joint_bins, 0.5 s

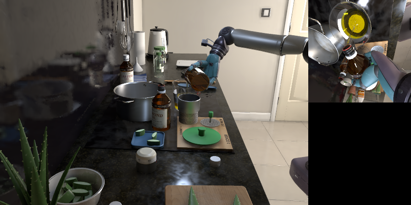R joints 39 17 -19 71 47 87 101, 505 -290 182, 90 39 -18, -18 -4 -98, 58, tips 16 9 124, 21 81 125, 4 83 126, -12 85 122, -28 81 109. Torso joints 479. Base. Camera 900 782 520, -20 -91 -37, -98 22 0

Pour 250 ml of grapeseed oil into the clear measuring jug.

120 121 127 132 112 115 124 114 128 128 128 128 128 128 128 128 128 128 128 128 128 128 128 128 128 128 128
